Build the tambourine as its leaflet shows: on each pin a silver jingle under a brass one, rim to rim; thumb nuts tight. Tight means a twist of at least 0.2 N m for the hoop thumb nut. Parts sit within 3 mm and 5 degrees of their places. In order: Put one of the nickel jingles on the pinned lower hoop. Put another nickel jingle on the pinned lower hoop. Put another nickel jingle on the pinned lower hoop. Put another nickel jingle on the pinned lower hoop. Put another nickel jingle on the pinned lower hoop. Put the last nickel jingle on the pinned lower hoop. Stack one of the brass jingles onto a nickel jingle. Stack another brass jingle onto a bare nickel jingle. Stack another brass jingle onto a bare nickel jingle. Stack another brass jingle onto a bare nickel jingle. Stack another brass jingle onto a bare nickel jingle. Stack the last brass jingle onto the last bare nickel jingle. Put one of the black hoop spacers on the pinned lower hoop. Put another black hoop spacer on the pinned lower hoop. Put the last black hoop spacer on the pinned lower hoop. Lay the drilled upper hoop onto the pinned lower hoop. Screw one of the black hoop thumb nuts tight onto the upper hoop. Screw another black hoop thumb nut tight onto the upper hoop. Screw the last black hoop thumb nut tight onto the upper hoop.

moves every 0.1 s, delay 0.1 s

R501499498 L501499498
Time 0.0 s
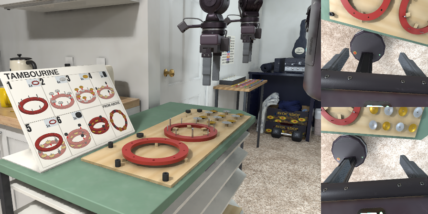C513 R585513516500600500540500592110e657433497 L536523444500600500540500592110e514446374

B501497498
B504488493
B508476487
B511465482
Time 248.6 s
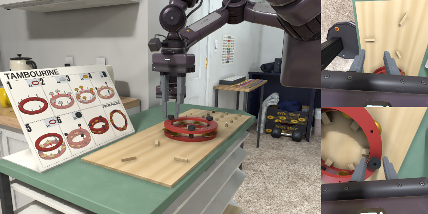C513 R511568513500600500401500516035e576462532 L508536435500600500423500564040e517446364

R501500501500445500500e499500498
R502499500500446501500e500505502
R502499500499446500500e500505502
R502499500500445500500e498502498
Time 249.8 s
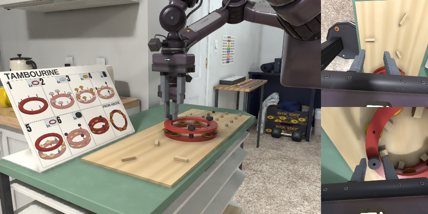C513 R511568513500600501571500429035e575462531 L508536435500600500423500564040e517446364

R502500500499446500500
R502499500500447500500
R502499500500464500500
R501499501500486500500
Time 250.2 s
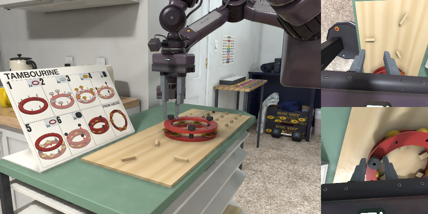C513 R511568513500600500600500504035e575459530 L508536435500600500423500564040e517446364

hold
R502499501500500501481
hold
hold
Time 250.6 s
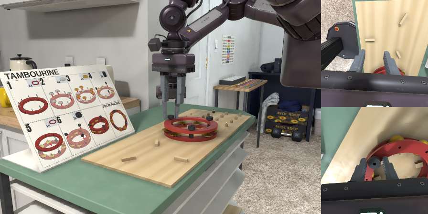C513 R511568513500600500599500517035e575458529 L508536435500600500423500564040e517446364

hold
hold
hold
R501500499500502500500
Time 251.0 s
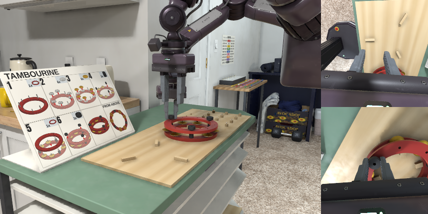C513 R511568513500600500599500517024e575458530 L508536435500600500423500564040e517446364

R501500499500518500500
R501500499500539500500
R502500500500551500500
R502500500500553500500
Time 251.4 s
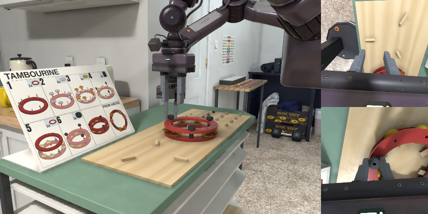C513 R511568513500600500597500478024e575461531 L508536435500600500423500564040e517446364

R502500500499553500500
R502500500499553500500
R502500500500553500500
R502500500500553500500
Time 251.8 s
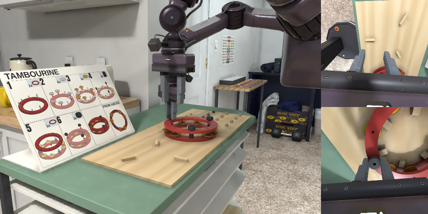C513 R511568513500600500551500414024e576467535 L508536435500600500423500564040e517446364

R502500500500553500500
R502500500500553500500
R502500500500553500500e499508500
R502500500500553500500e498498497
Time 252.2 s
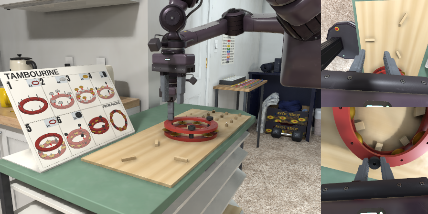C513 R511568513500600500473500404024e577474537 L508536435500600500423500564040e517446364

R502500500500553500500
R502500500500553500500e499502499
R501500501500553500500e499499499
R501500501500553500500e499501499
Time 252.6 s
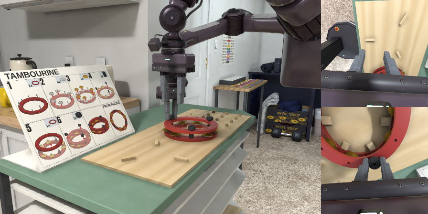C513 R511568513500600500412500453024e577474537 L508536435500600500423500564040e517446364

R501500501500553500500e499501499
R502500501500553500500e499502499
R502500501500553500500e499501499
R502500501500553500500e499501499
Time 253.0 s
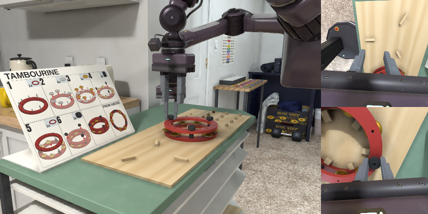C513 R511568513500600500405500532024e577474537 L508536435500600500423500564040e518446364

R502500501500553500500e499501499
R502500500500553500500e498499497
R502500500500553500500
R502500500500553500500e499503499
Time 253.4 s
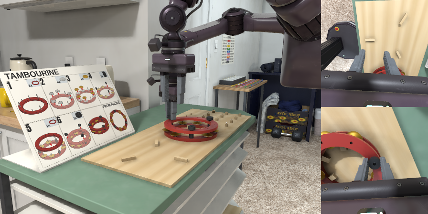C513 R511568513500600500458500591024e577473537 L508536435500600500423500564040e517446364

R502500500500553500500e498499497
R502500500500553500500e498499497
R502500500500553500500
R502500500500552500500
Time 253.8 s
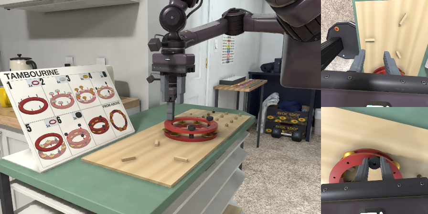C513 R511568513500600500537500593024e577474537 L508536435500600500423500564040e518446364

R502500500500535500500
R502500500500513500500
hold
R501500500500500500500
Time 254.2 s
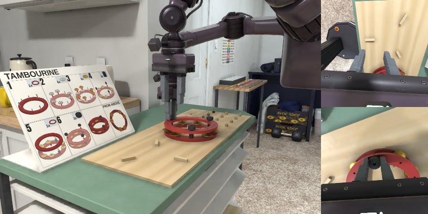C513 R511568513500600500571500570024e578477538 L508536435500600500423500564040e518446364

hold
R502500500500500500515
R502500500500500500511
hold
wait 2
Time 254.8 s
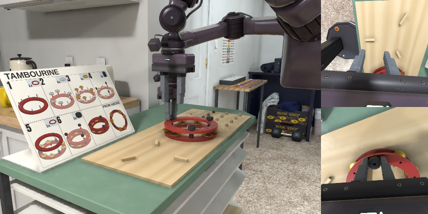C513 R512569513500600500571500570034e578477538 L508536435500600500423500564040e518446364

hold
R501499500500498500500
R501499500500481500500
R501499501500459500500e497490496
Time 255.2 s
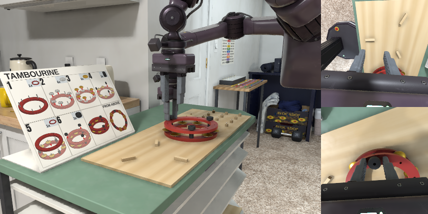C513 R511569513500600500567500574035e578478538 L508536435500600500423500564040e518446364

R502498500500448500500
R502499500500446500500e497485494
R501499500500446500500
R501499501500445500500
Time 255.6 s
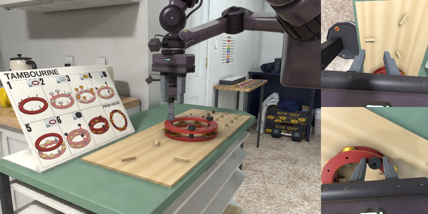C513 R511569513500600500497500600035e577472536 L508536435500600500423500563040e517446364

R502499500500445500500e497488493
R502499500500445500500
R501499500500445500500e497484490
R502500500499446500500
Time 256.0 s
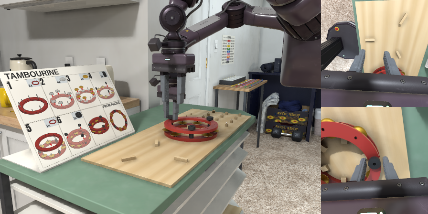C513 R511569513500600500423500564035e576466534 L508536435500600500423500564040e517446364

R502499501500446500500e498495495
R501499500500445501500e499501499
R502499500500445500500e499502499
R502499501500446500500e499500498
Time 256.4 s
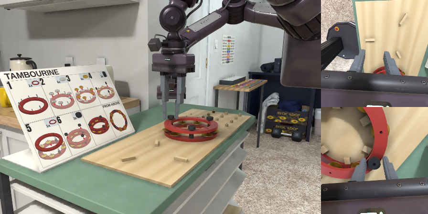C513 R511569513500600500401500486035e576462532 L508536435500600500423500564040e517446364

R501499500500446500500e499502499
R501499500500445500500e499502499
R502500500500445500500e499502499
R502500500500445500500e499502499
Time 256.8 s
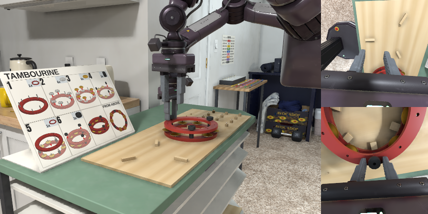C513 R511568513500600500444500417035e576462532 L508536435500600500423500564040e517446364

R502499500500445500500e499502499
R501499501500446500500e499500498
R501499501500446500500e498502498
R501499500500445500500e499502499
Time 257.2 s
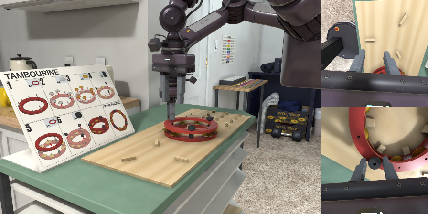C513 R511569513500600501524500403035e576462532 L508536435500600500423500564040e517446364

R502500500499445500500e499504500
R502500500500445500500e499502499
R502499500500445500500e498500497
R502499500500447500500e498502498
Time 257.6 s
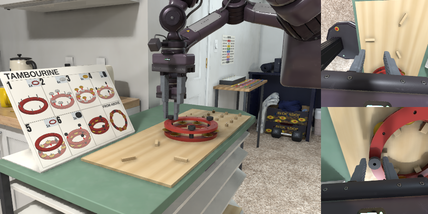C513 R511569513500600500589500453035e576462532 L508536435500600500423500564040e517446364

R501499500500464500500
hold
R502499501500498500500
R502499501500500500481
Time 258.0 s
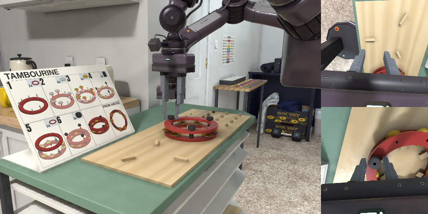C513 R511569513500600500600500494035e575462531 L508536435500600500423500564040e517446364

hold
hold
hold
hold
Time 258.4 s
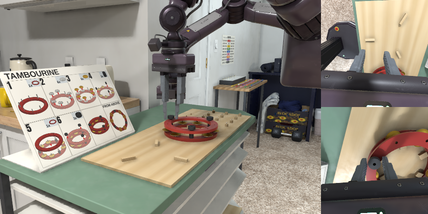C513 R511568513500600500600500494026e575462531 L508536435500600500423500564040e517446364

hold
R501500500500502500500
R501500500500519501500
R501500500500540501500
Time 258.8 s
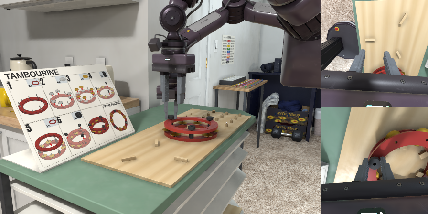C513 R511568513500600501599500489025e575462531 L508536435500600500423500564040e517446364

R501500500499552500500
R501500500499555500500
R501500500500555500500
R502500500500555500500
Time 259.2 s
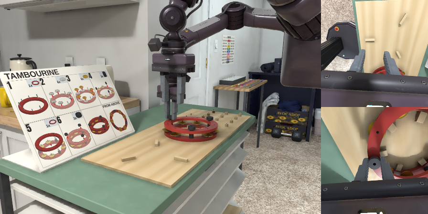C513 R511569513500600500563500422024e576468535 L508536435500600500423500564040e517446364

R502500500500555501500
R502500500500554501500e500510501
R502500500500554500500e499504499
R502500500500555500500e499503499
